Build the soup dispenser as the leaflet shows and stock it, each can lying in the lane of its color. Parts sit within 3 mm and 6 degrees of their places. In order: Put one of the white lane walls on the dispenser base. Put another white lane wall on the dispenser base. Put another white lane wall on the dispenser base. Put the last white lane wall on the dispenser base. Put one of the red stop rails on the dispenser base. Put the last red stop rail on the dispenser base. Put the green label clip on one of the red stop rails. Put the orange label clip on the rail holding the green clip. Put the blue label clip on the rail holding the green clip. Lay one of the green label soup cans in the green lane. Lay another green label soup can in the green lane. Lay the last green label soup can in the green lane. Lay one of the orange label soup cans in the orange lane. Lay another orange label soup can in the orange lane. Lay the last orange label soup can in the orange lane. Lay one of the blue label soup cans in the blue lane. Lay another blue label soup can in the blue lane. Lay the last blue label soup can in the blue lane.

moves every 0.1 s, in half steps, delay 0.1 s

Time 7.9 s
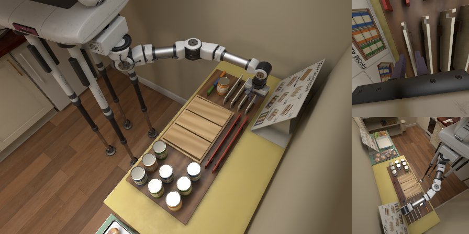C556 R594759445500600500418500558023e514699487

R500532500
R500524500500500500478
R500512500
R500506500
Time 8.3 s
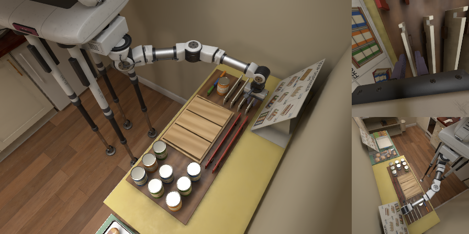C556 R595764445500600500418500558023e514701487

hold
hold
hold
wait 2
R500478500
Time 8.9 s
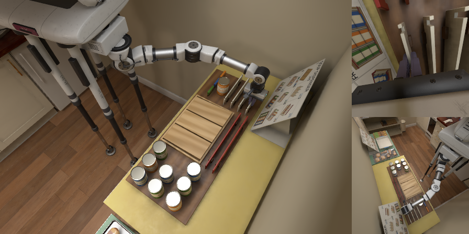C556 R594765445500600500418500558005e514701487

R500456500
R499432498500496500500
R492426493500492500500
R471434477500482500500
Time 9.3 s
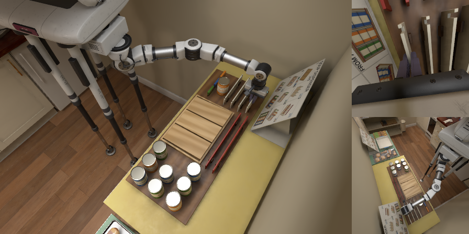C556 R594755445500600500417500556005e514695488

R447452458500472500500
R430466443500466500500
R422476438498462501500
R420484437498462501500
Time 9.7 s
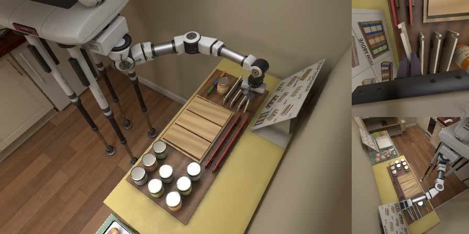C556 R583745436500600500408500538005e513690495

R417488436499462503500
R417490436501462502500
R418492433501462502500
R418496433498462501500
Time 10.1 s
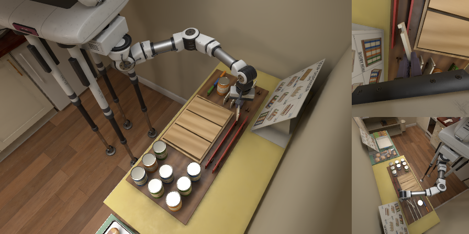C556 R566742423500600500401500511005e513688496

R419498435498462501500
R420498437500462500500
R420498434500462500500
R419500432498462501500
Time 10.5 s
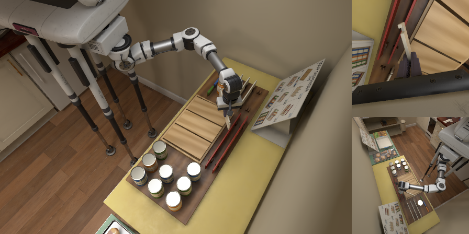C556 R549742409500600500401500484005e513686492

R419502435498462501500
R420504437501462502500
R420506437501462502500e504502454
R420508434500462500500
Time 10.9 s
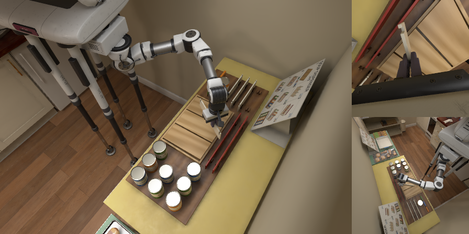C556 R532742396500600500410500457005e514685483

R420512437500462500500
R420514437500460500500
R421518439498462501500
R426526440498462501500
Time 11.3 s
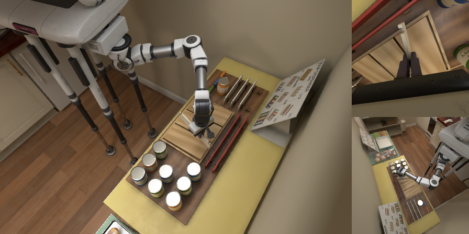C556 R515745382500600500425500434005e514685471

R432534446500464500500
R455540463500474500500
R479540482500486500500
R495526496
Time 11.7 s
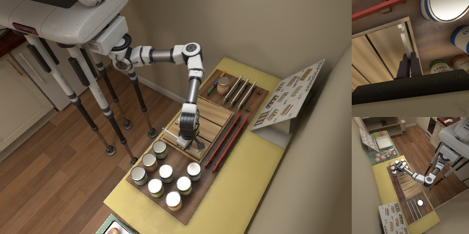C556 R503752373500600501441500419005e513687462

R497510499
hold
R500500500
hold
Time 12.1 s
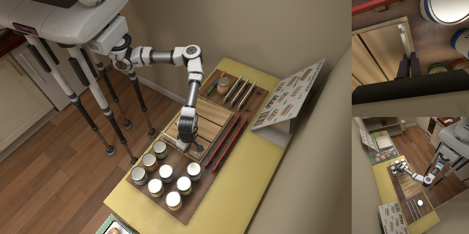C556 R503755372500600500442500419005e513688462

R504502503
R502506504498498501500
R502506504
R501506502
R500510500
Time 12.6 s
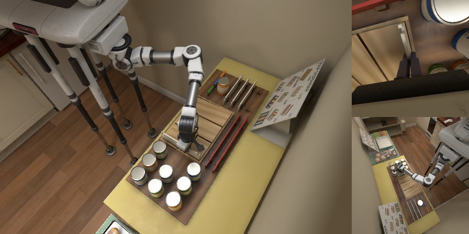C556 R503756373500600500443499418005e513689463

R500514500
R500518500
R500522500
R500522500
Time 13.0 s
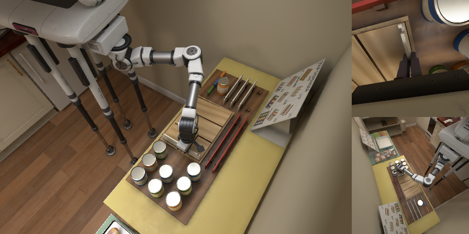C556 R503759373500600499443499418005e513691463

R500518500
R500512500
R500508500
hold
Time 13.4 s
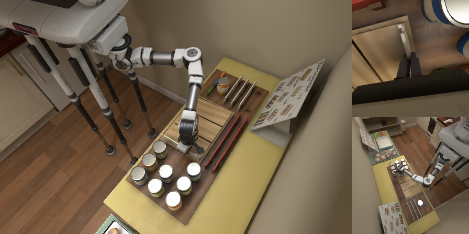C556 R503762373499600500443499418005e513692463

R500504500
hold
hold
R500504500500500500513
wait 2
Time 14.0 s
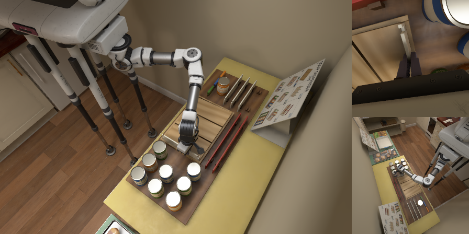C556 R503763373499600500443499418012e513692462

hold
hold
R500498500
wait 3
R500478500
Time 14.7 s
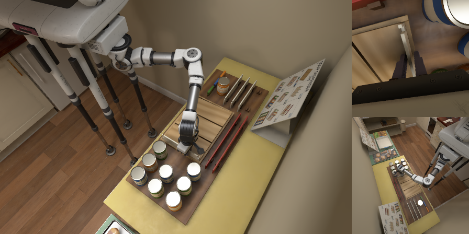C556 R503763373499600500443499418018e513692463

R500454500
R500430500
R504420503500502500504
R521428518500514500500
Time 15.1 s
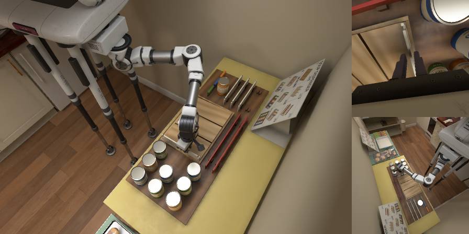C556 R503750373499600500442499418018e513686463

R539446538500526500500
R559464557500534500500
R568476565500538500500
R573486570502538499500
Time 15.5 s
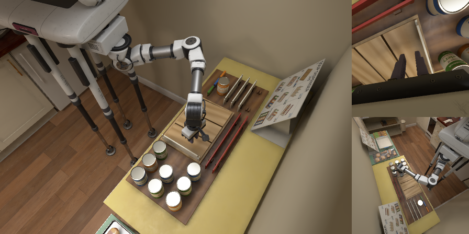C556 R514741383499600499425499433022e513682475

R574490571502538499500e501510564
R574494571500540500500
R574498571500540500500
R574500571500538500500
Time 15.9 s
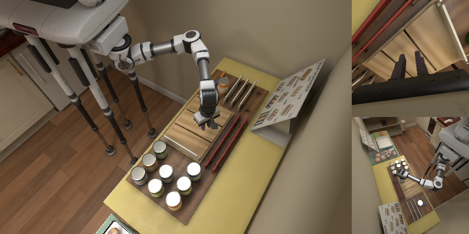C556 R530740398499600500410499457022e513684488

R574500571500538500500
R574502571502540499500
R574504571501540497500
R574506571500540500500
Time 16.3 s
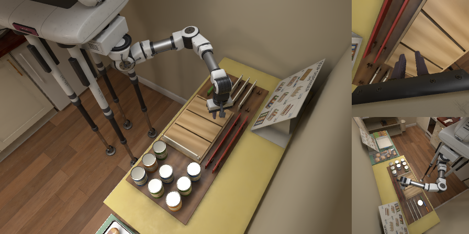C556 R545740413500600500401500484022e512686498

R574506571500538500500
R574508571502538499500
R574510571502540499500
R573512570500540500500
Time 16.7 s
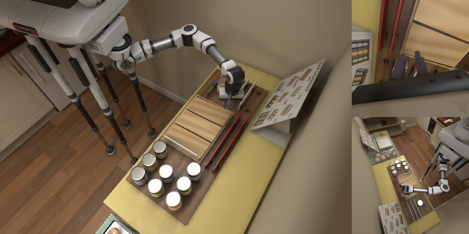C556 R561742428499600500401499512022e511688504

R574516571499540498500
R574518571501540497500
R573522570502538499500
R570530564502538499500
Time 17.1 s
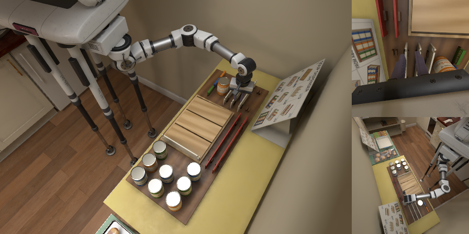C556 R576745443500600500408500540022e510691505

R562538559500536500500
R541542541500528500500
R520542519502516499500
R506528503501508497500
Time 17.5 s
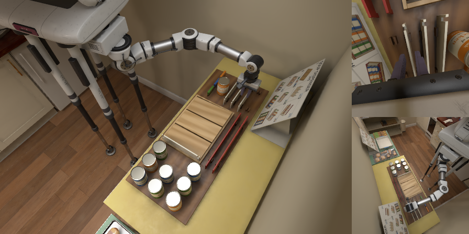C556 R585754452499600500418499557022e511696504

hold
hold
hold
R500506500500498500500
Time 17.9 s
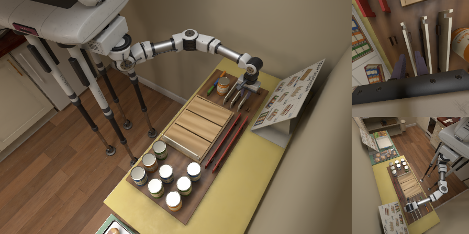C556 R585755452500600500419500558022e511696504

R503516501
R503528501
R500534500
R498534501
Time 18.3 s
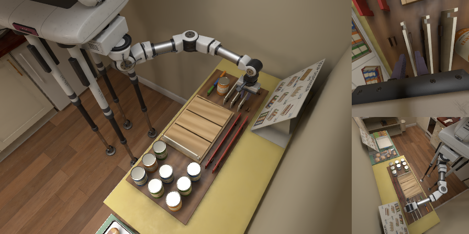C556 R586760452500600500418500557022e511699504

R500528500500500500478
R500518500
R500510500
hold
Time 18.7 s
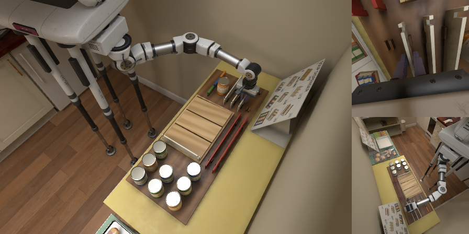C556 R586764452500600500418500557006e511701504

hold
hold
R500480500
R500456500
R499430498500496500500
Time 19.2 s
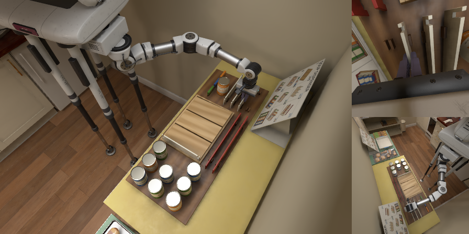C556 R586760452500600500418500557005e511699504

R495420496500490500500
R482422485500478500500
R466432471501468502500
R453446460501462502500
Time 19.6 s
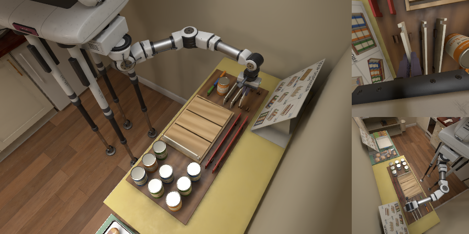C556 R582745449500600500411500545005e510691505

R447458454500462500500
R442468449500462500500e495486507
R437474448498462501500e499492503
R436480446498462501500
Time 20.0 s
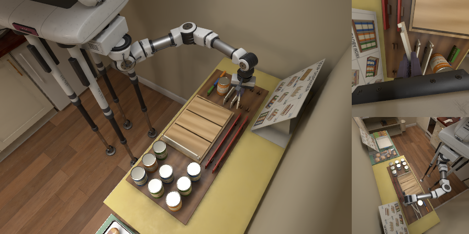C556 R570737439500600500402500519005e510687506

R436484446500460500500
R435488444500460500500
R435490444500462500500
R436494446498462501500
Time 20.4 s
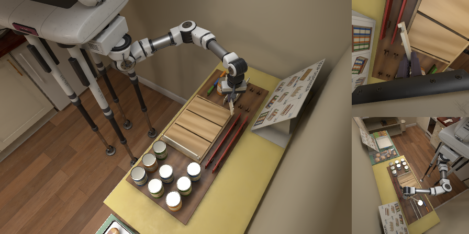C556 R556734427500600500400500490005e510684505

R435496444498462501500
R435500444500462500500
R435502444501462502500
R436506446501462502500
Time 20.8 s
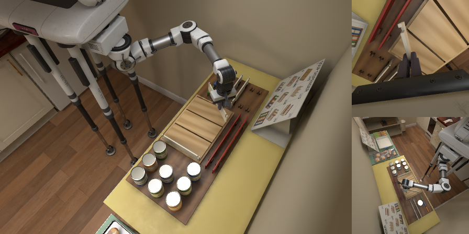C556 R543734416500600500407500463005e511682500

R436510446500462500500
R438514445500462500500
R439520447498460501500
R440528449498460501500
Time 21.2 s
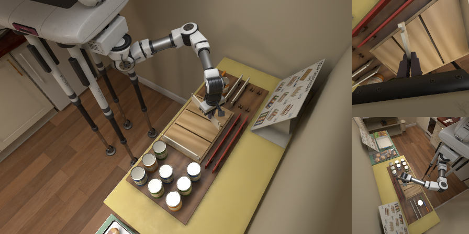C556 R530737404500600500421500439005e512681493

R443538454500462500500
R455552463500464500500
R468564472500468500500
R483564486498480501500
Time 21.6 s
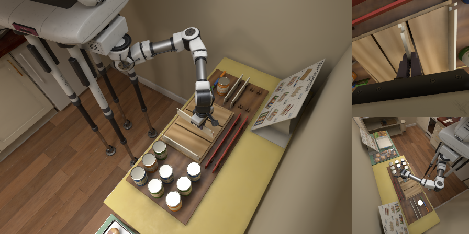C556 R520748396500600501440500420005e513684487

R494552497500492500500
R500530500
R500510500
hold
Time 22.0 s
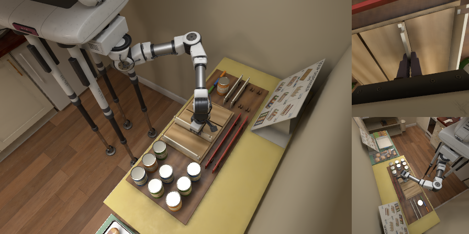C556 R519755396500600501442500418005e514687486

hold
R503500501498500501500
hold
R502502499
